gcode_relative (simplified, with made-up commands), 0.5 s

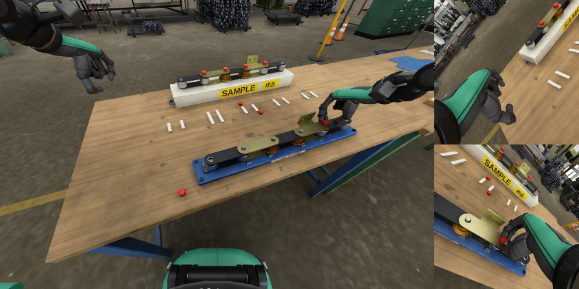R 522 -359 79, 1 0 -100, 94 34 1, 14, tips 15 32 124, 24 62 125, 6 60 124, -10 43 56, -22 42 51. L 545 308 182, 0 0 -100, -100 1 0, 30, tips 16 -16 107, 16 -77 107, 6 -44 74, -10 -40 66, -22 -39 60. Base. Head 0 40. Camera 161 0 391, 64 0 -77, 0 -100 0

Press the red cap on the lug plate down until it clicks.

T1 G91 G1 X0.0 Y0.0 Z0.0 A0.0 B0.0 C0.0 S29.1
T1 M100 (thumb) -0.4 -7.3 0.3
T1 M100 (index) -0.1 6.6 0.2
T1 M100 (middle) 0.0 8.7 0.7
T1 M100 (ring) 0.1 -1.9 4.3
T1 M100 (little) -0.4 -1.1 3.6
T2 G91 G1 X0.0 Y0.0 Z0.0 A0.0 B0.0 C0.0 S30.0
